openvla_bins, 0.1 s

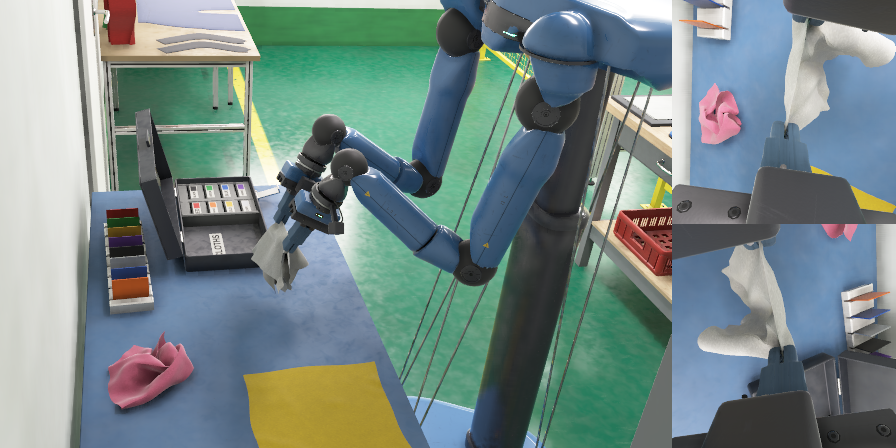R -124 -14 1782, -49 85 21, -82 -36 -44, 2. L -98 43 1688, -56 70 44, 82 36 45, 2. Base. Camera 1102, 8 -86 -50

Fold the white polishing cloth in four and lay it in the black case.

128 128 128 128 128 128 0 128 128 128 128 128 128 0 128 128 128
